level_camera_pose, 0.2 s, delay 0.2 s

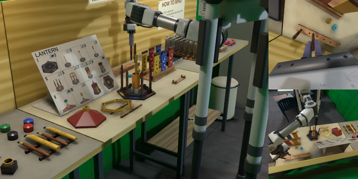R -19 514 1978, 0 100 0, 4 1 -100, 11. Base. Camera 677, 0 38 93, 100 0 0
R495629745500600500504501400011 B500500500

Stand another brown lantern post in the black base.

R501623720500600500504500400000
